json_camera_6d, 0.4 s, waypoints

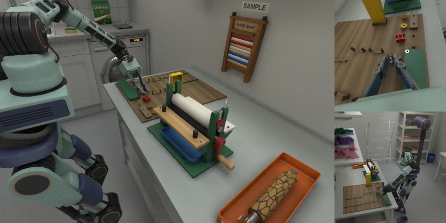R -136 -126 1050, 52 86 2, -67 41 -62, 21. Base. Camera 519, 1 -83 -56
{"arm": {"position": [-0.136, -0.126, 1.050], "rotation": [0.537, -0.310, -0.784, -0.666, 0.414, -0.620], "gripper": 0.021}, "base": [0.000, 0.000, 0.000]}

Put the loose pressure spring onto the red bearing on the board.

{"arm": {"position": [-0.136, -0.126, 1.050], "rotation": [0.538, -0.310, -0.784, -0.666, 0.415, -0.620], "gripper": 0.011}, "base": [0.000, 0.000, 0.000]}
